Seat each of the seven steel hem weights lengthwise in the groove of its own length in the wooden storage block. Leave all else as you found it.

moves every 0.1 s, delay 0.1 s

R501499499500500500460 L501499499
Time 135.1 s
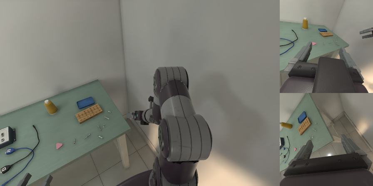C546 R494681377454573551589540524094e522573329 L393681297511514598599488491094e376604241

R494497497502497499460
R484492494504493497460
R475488492506489496472
R469486490507486496500
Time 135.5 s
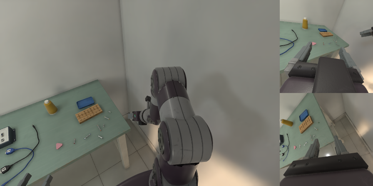C546 R490679375453573550588536531035e520572327 L393681297511514598599487491094e375604241

R467485489508485496500
R466485489509485496500
R466485488509485496500
R466484488509485497500
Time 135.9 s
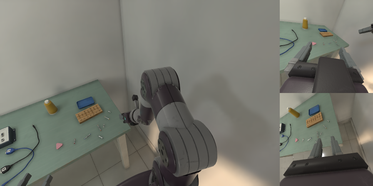C546 R474673370447570548580523555031e512568320 L393681297511514598599487491094e376604241

R465484488509485498500
R465484488510485499500
R465484488510484499500
R466484488510484500500
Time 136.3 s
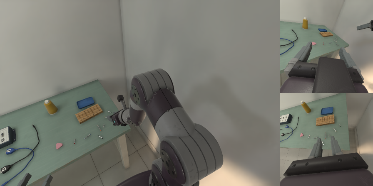C546 R461667366440566546569513571031e508566316 L393681297511514598599487491094e376604241

R468485489509486500500
R471487490509488501500
R477489492507490501500
R484492493505492501500
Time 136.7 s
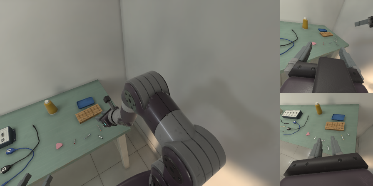C546 R446661361431560541553502585031e504565312 L393681297511514598599487491094e376604241

R491494496503495501500
hold
hold
hold
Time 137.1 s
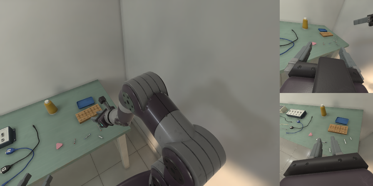C546 R443660360429558540549500587031e504565311 L393681297511514598599487491094e376604241

hold
hold
R503499499
hold
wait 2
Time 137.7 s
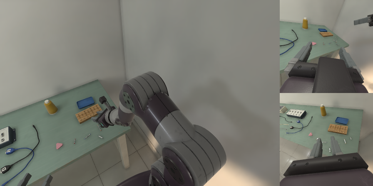C546 R444660360429558540549500587031e504565311 L393681297511514598599487491094e376604241

R501500500 L501501500
R501504500e499504501 L501505500e500506500
R501510499e500510500 L501510500e500511500
R501516499e500516500 L501515499e500516500
R501521499e499520501 L501520499e500521500
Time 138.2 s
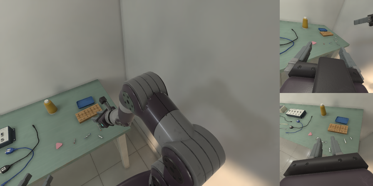C546 R444661360429558540549500587031e503567312 L393682297511514598599487491094e376606241

R501523500e499523502 L501523500e500525500
R502523500e500523501 L501523500e500524500
R502523500e500523501 L501523500e500524500
R501521499e500522500 L501521499e500522500
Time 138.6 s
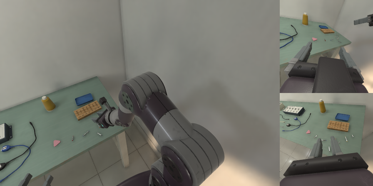C546 R444661360429558540549500587031e503566312 L393682297511514598599487491094e376606241

R501521499e500521499 L502520499e500521500
R501521499e500522500 L501520499e500521500
R501521500e500522500 L501521500e500522500
R501521500e500522500 L501522500e500523500
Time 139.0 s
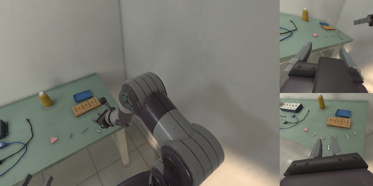C546 R444662360429558540549500587031e503567312 L393683297511514598599487491094e375607241

R502521500e500522500 L501521500e500522500
R502520499e500521500 L501520499e500521500
R501519499e500520500 L501519499e500520500
R501520499e500520500 L501519499e500520500
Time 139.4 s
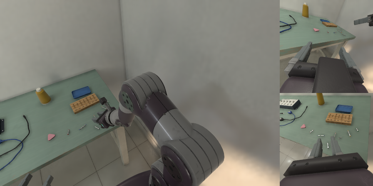C546 R444662360429558540549500587031e503566312 L393683297511514598599487491094e376606241

R501520499e500521500 L501520500e500521501
R501519500e500520499 L501518500e500519501
R501518500e500519500 L501518500e500519500
R501518500e500519500 L501518499e500519500
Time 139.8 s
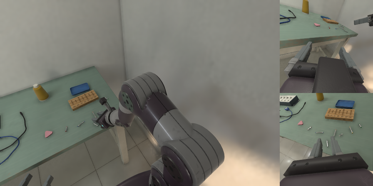C546 R444662360429558540549500587031e503566312 L393683297511514598599487491094e375606241

R501517499e500518499 L501518499e500519500
R501517499e501518499 L501517500e500518500
R501515499e501516499 L501514500e501515500
R501510500e502513497 L501509500e501511499
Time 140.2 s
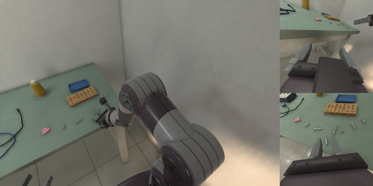C546 R444661360429558540549500587031e503567312 L393683297511514598599487491094e376607241

L501504499
hold
hold
hold
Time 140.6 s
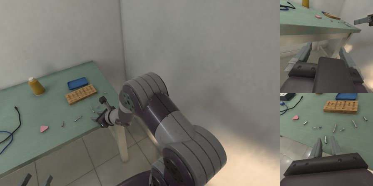C546 R444660360429558540549500587031e504566311 L393681297511514598599487491094e376605241

Re500501500 Le500501500
hold
hold
R492507502500500500487
R483514505
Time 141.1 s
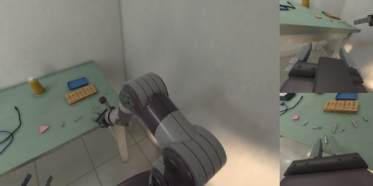C546 R444660360429558540549500587031e504566311 L393681297511514598599487491094e376605241

R484514505
R490510504
hold
R500501500
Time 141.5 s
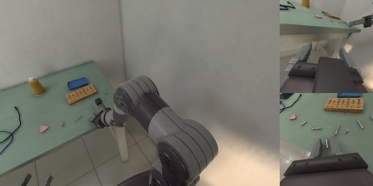C546 R438666362429558540549500587029e499571314 L393681297511514598599487491094e376605241

hold
hold
hold
hold
R501499500500500500483
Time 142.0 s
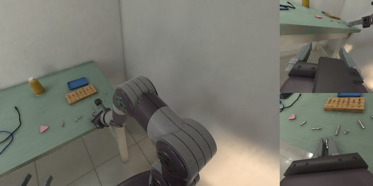C546 R437666363429558540549500587018e499571314 L393681297511514598599487491094e376605241

hold
hold
hold
R498493502499500501500
R493483507497499502500
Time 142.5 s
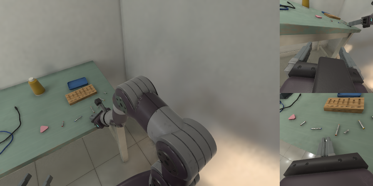C546 R437666363429558540549500587005e499571314 L393681297511514598599487491094e376605241

R484478515493499501500
R473480524489499498500
R464485532488502495500
R461490535490505492500
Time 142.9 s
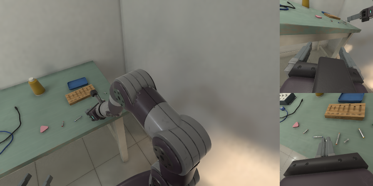C546 R428658371429563532548510587005e494566321 L393681297511514598599487491094e376605241

R461492535495509492500
R465495533501512493500
R466496531505514495500
R466498530508515498500
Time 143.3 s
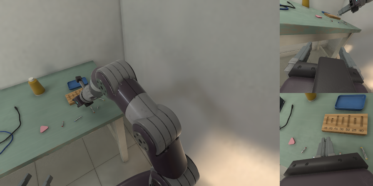C546 R414656383440572534558510581005e484567326 L393681297511514598599487491094e376605241

R467500528510516501500
R471502525512515504500
R477503521512513506500
R485505514509509506500 L502499500
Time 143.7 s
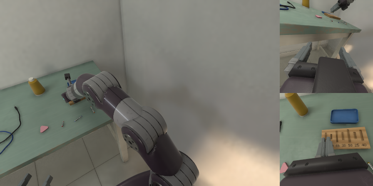C546 R401657395450567555574501567005e474580325 L393681297511514598599487491094e376605241

R491506508505506505500
R496504503
hold
R502500499501500500500
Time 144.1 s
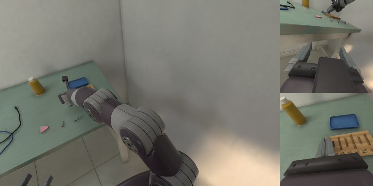C546 R396659399452559565581501559005e472593323 L393681297511514598599487491094e376605241

hold
R501499499
hold
hold
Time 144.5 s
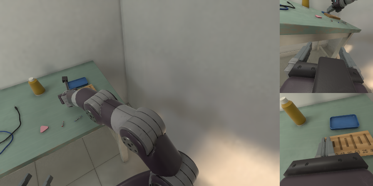C546 R396660399452558566581500559005e472593323 L393681297511514598599487491094e376605241

R502501499
R502503499
R502504500
R502503500
hold
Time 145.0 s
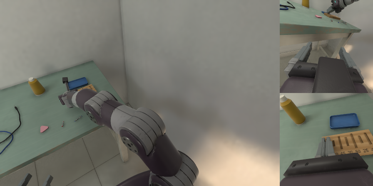C546 R396661399452558565581500559005e472595323 L393681297511514598599487491094e376605241

hold
hold
R501500499500500500510
R501500499500500500508
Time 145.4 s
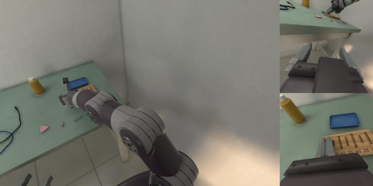C546 R396661399452558566581500559005e472595323 L393681297511514598599487491094e376605241

hold
R502499500
R503498500
R510491499499497499500
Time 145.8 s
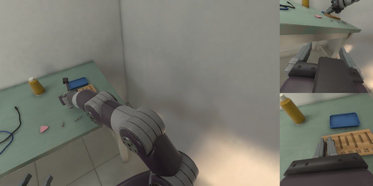C546 R396661399452558566581500559013e472595323 L393681297511514598599487491094e376605241

R519484499499494498500
R532484498498490497500
R543489497497486497500
R549493497497485497500
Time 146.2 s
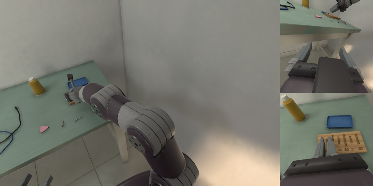C546 R405657399447561559574499567013e478588323 L393681297511514598599487491094e376605241

R552497497498485498500
R552500496499486500500
R552502496500487502500
R550504496501488504500
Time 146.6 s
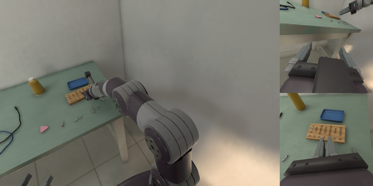C546 R426656397437562546559499581013e494582323 L393681297511514598599487491094e376605241

R548506497502490505500
R540507498502493505500
R532507498502495504500
R520507498501497503500
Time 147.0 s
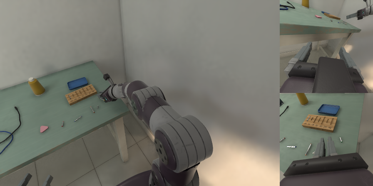C546 R444658396428557540548500588013e507586321 L393681297511514598599487491094e376605241

R512506499
R506504499500499500500
Re498493509
hold
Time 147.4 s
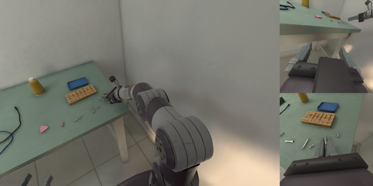C546 R448661396426555538546500589013e510588321 L393681297511514598599487491094e376605241

hold
hold
R491505502500500500504
R482511504
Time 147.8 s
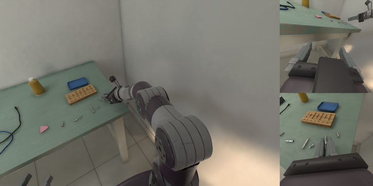C546 R448661396426556538546500589015e510587322 L393681297511514598599487491094e376605241

R483512505
R490509504500500501500
R496504502
hold
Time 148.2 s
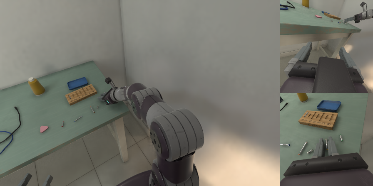C546 R442666398426555538545500589017e507591325 L393681297511514598599487491094e376605241

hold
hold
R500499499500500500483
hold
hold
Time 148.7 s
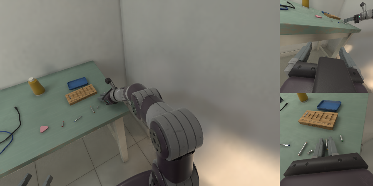C546 R442666398426555538546500589005e506592325 L393681297511514598599487491094e376605241

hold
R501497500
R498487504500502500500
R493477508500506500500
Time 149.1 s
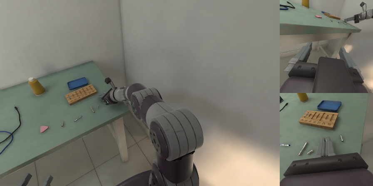C546 R442665398426555538546500589005e506592325 L393681297511514598599487491094e376605241

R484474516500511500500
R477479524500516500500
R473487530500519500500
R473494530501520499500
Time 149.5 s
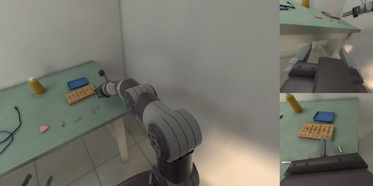C546 R432656408435556552563501577005e499588326 L393681297511514598599487491094e376605241

R475500527501519500500
R478505523501517500500
R485508515501512500500
R492509508501507500500
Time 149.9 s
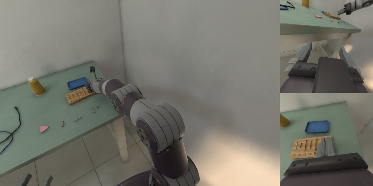C546 R423657417448556565578500562005e491592329 L393681297511514598599487491094e376605241

R498505503
hold
R501499500
hold
hold
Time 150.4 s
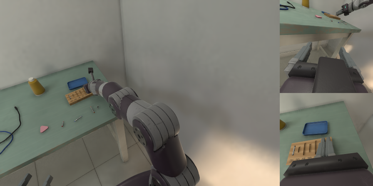C546 R422659419451555567581500559005e488597330 L393681297511514598599487491094e376605241

R502502500
R502505500
R502505500
R501503500
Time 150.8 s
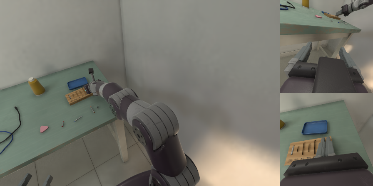C546 R422661419451555567581500559005e488598330 L393681297511514598599487491094e376605241

R501501500500500501500
hold
hold
R501498499
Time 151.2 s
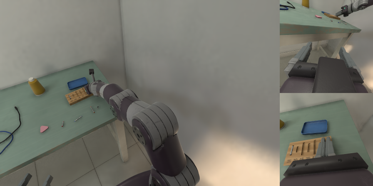C546 R422661419450555567581500559005e488599330 L393681297511514598599487491094e376605241

R502498498
hold
R501500499
hold
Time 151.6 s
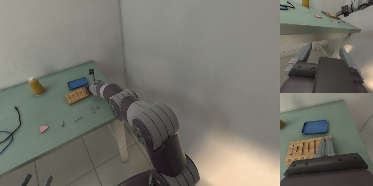C546 R422661419451555567581500559005e488599330 L393681297511514598599487491094e376605241

hold
hold
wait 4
R500500499500500500510
R500500499500500500508
